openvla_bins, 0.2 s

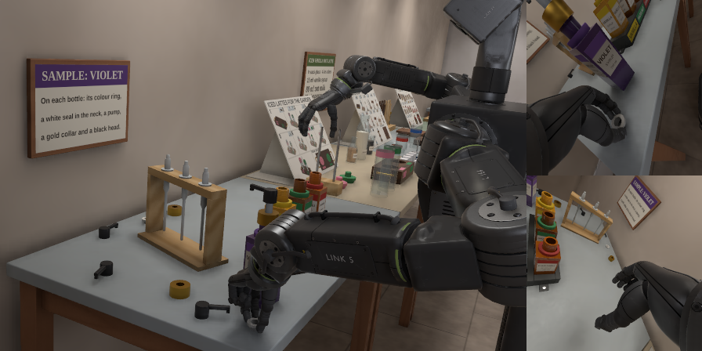R 147 -113 1421, -10 97 24, -96 -3 -27, 63, tips 12 2 105, 17 77 105, 3 77 106, -10 78 102, -23 75 92. L -12 233 864, -9 97 24, 41 26 -88, 22, tips 13 -23 104, 20 -57 105, 5 -57 105, -8 -34 54, -18 -33 48. Base. Camera 1249, 9 -97 -24

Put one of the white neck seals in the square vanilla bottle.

128 128 128 128 128 128 198 128 128 128 128 128 128 128 128 128 128 128 128 128 128 128 128 128 128 128 128 128 22 128 128 128 128 128 128 128 128 128 128 128 128 128 128 127 128 128 128
